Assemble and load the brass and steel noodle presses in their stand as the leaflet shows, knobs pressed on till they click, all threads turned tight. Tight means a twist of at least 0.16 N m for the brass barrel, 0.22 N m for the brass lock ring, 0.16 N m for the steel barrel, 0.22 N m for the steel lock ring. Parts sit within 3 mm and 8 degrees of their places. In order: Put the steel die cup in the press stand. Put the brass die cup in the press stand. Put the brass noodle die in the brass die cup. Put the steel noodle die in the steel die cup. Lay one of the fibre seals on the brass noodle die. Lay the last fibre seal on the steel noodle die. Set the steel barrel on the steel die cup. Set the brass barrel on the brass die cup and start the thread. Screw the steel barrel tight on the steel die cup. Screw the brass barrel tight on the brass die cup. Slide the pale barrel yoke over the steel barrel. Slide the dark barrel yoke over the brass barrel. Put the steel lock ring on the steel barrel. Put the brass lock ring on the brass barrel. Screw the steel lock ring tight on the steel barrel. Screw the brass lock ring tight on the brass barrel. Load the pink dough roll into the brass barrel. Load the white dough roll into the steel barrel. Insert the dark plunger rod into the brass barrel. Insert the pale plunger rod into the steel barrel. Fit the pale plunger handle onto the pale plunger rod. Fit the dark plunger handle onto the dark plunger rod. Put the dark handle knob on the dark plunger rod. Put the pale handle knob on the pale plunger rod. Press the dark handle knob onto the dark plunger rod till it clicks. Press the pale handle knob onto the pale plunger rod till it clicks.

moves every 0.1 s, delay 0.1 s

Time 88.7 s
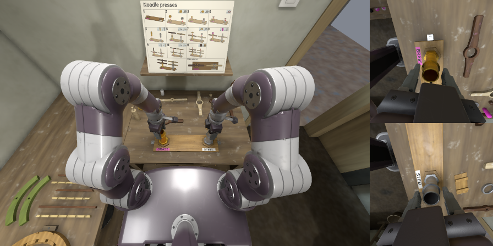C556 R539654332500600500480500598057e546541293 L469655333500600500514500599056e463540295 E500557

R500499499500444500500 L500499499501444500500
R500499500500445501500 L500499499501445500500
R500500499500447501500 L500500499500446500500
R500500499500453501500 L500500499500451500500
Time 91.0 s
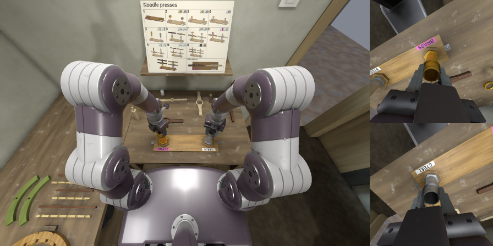C556 R540654332500600500408500539039e546541293 L470655333500600500426500567038e463540295 E500557

R500500499500556499500 L500499499500556500500
R500500500500556499500 L500499499500556500500
R500500500500556499500 L499499500500556500500
R500500500500556499500 L499499500500556500500
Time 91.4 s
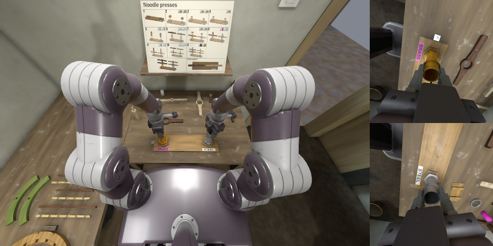C556 R540654332500600500467500594039e546541293 L470655333500600500500500600038e463540295 E500557

R500500499500556499500 L500499500501556500500
R500500499501556499500 L500499500501556500500
R500500500501557500500 L500499501501557500500
R500500500500556500500 L500499501501556500500
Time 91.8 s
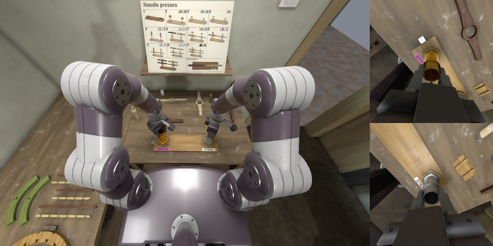C556 R540654332500600500548500587039e546541293 L470655332500600500575500567038e463540295 E500557

R500500500500556500500 L500499501501556500500
R500500500500556500500 L500499501500556500500
R500500500500557500500 L501499501500556500500
R500500500500556499500 L501500501501555499500
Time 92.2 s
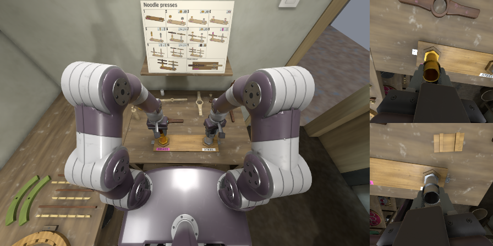C556 R540654332500600500597500523039e546541293 L470655333500600499599500490038e463540295 E500557

R500500500501556499500 L501500500501557499500
R500500500501555500500 L500500500501556499500
R500500500501556500500 L500500500500556500500
R500500500500556500500 L501500500500556500500
